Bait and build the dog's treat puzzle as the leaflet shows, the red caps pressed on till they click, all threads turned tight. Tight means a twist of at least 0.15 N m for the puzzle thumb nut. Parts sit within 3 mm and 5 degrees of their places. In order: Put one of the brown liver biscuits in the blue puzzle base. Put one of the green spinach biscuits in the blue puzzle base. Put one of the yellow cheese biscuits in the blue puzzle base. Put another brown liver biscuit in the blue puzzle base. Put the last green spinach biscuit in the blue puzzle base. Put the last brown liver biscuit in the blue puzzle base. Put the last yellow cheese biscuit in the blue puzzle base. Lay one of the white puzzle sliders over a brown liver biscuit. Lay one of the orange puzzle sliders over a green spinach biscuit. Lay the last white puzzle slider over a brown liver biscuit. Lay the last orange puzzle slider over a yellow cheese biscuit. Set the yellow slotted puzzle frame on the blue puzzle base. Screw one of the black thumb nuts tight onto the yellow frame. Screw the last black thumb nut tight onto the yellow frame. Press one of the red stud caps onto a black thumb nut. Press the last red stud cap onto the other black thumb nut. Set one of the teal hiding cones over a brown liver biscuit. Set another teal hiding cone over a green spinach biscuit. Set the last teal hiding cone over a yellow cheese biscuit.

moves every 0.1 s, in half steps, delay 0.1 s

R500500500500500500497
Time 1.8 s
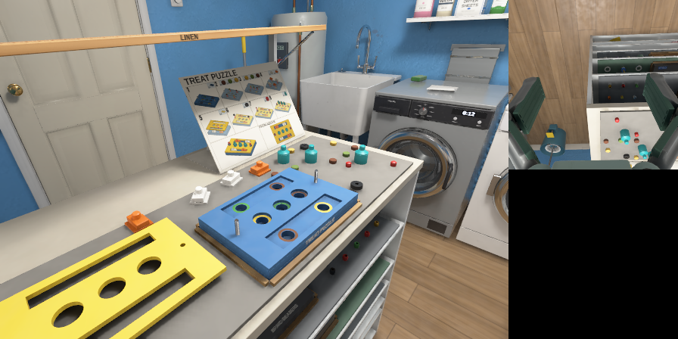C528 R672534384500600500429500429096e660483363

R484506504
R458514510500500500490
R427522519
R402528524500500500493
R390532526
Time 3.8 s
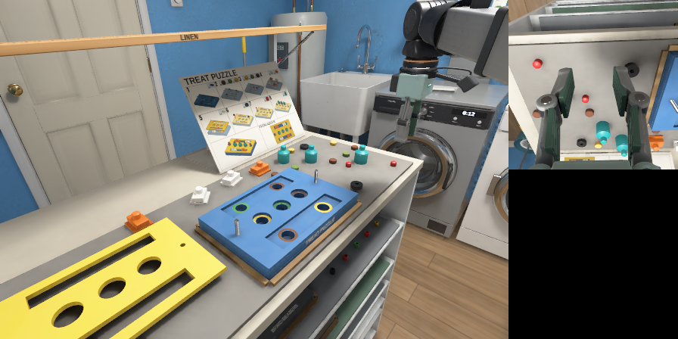C528 R583561405501600500429500429040e585506379

R385536528
R385536528
R384536526
R382534527
R384536526
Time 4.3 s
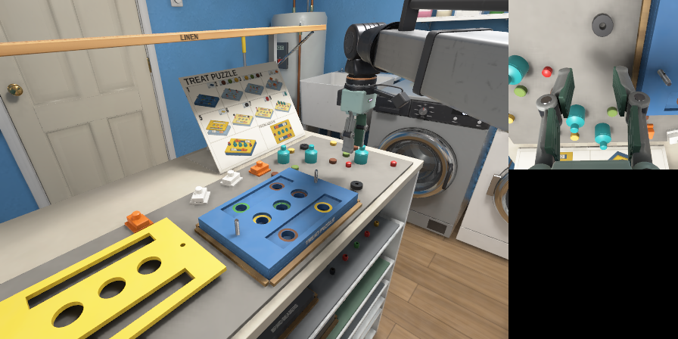C528 R556569411501600500429500429040e562513386

R385536528
R385534528
R383534529501500502500
R388536526
R394536526
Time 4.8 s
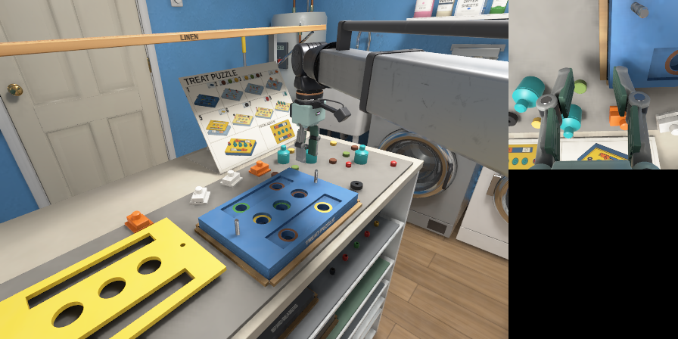C528 R527578418500600500429500429040e533522394

R412534521
R432534516
R458526510
R479514504
hold
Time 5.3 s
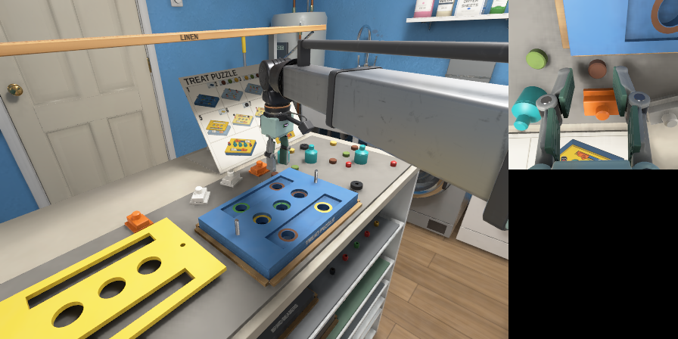C528 R513585421500600500429500429040e521527397

hold
R500502500
R496512502
R494522501
R494528501
R496526502
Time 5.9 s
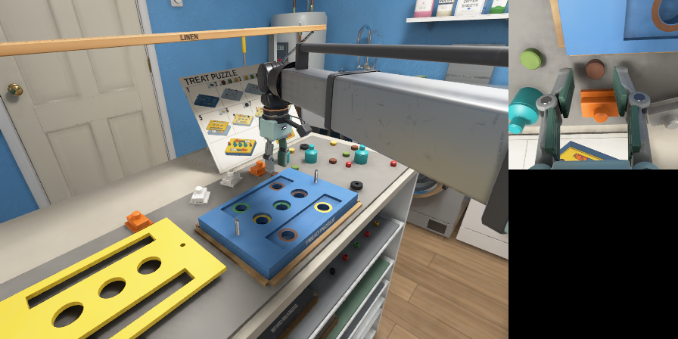C528 R512587421500600500429500429040e520529398

R498520501
R500512500
hold
hold
R500500500500500500480
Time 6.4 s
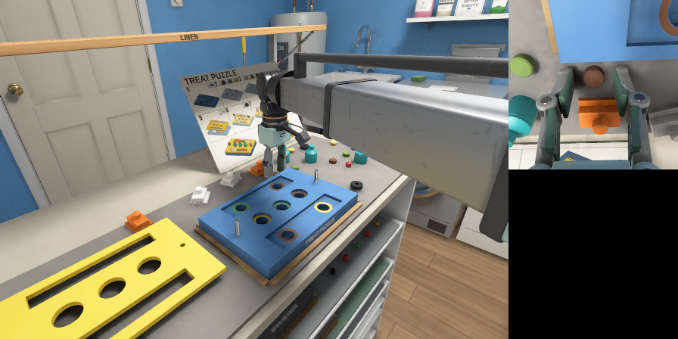C528 R512591421500600500429500429040e520533398

hold
hold
hold
hold
hold
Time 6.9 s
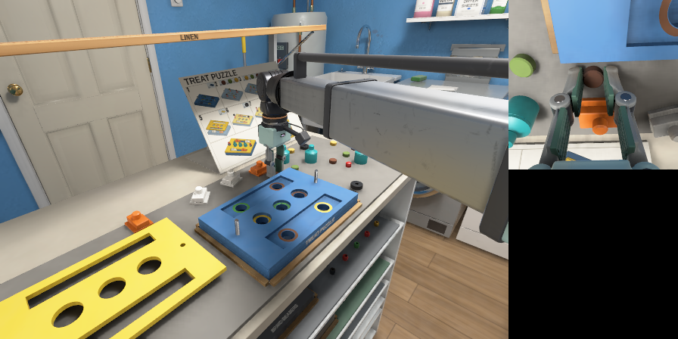C528 R512591421500600500429500429021e520533398

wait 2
R499472498
R500444491
R500424464
R500430437
R498458416
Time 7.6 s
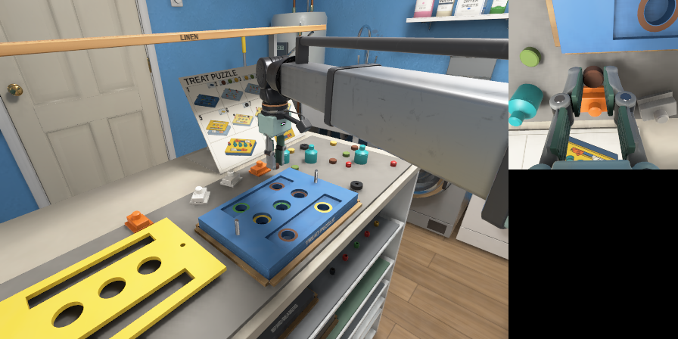C528 R512581418500600500429500429021e520526396

R498490410
R498510420
R501512439
R501508466
R499504485
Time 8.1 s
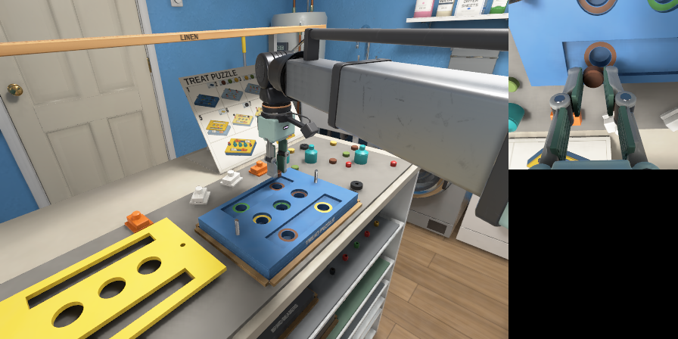C528 R512579400500600500429500429021e521522378

hold
hold
hold
R499516498
R499530494
R499536494
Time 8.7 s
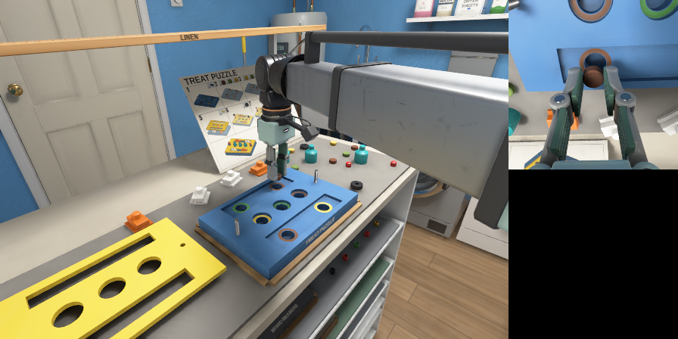C528 R511581399500600500429500429021e520523376

R501528497
R500518500
R500510500500500500509
R500504500
hold
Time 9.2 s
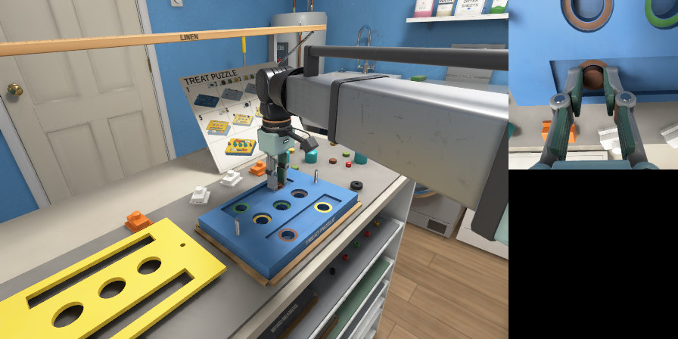C528 R511586399500600500429500429029e520528375

hold
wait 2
R507484514500506500500
R516472532500514500506
R529470559500524500500
R540478581500532500510
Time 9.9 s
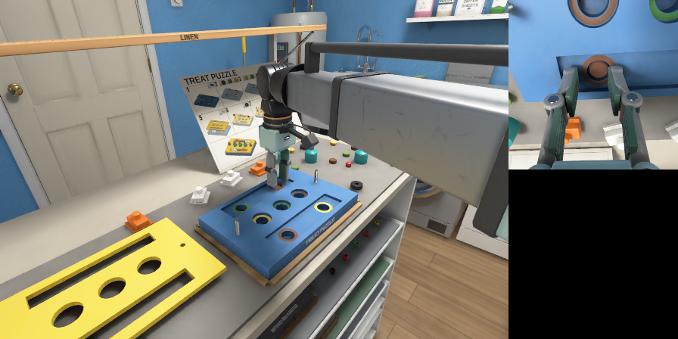C528 R512584401500600500427500432030e521526378

R548488597500536500500
R550496600500536500500
R549502594500534500500
R541510582500530500500
R533520562500524500500
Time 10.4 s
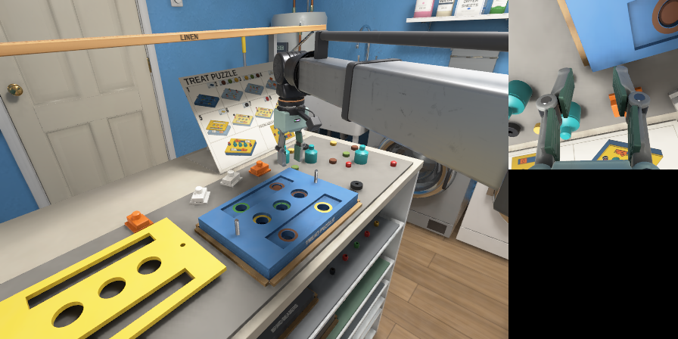C528 R523581421500600500411500454040e530524398

R521526543500518500500
R512520523502512499500
hold
hold
hold
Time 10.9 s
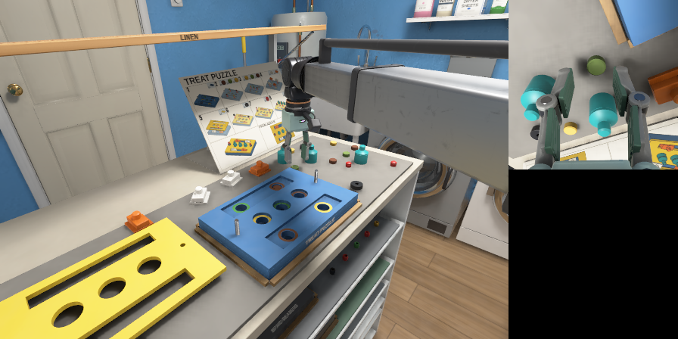C528 R527585431500600500406500466040e534527407

R497510499500508500500
R495520498500518500500
R495528498500516500500
R497530499
R499522498
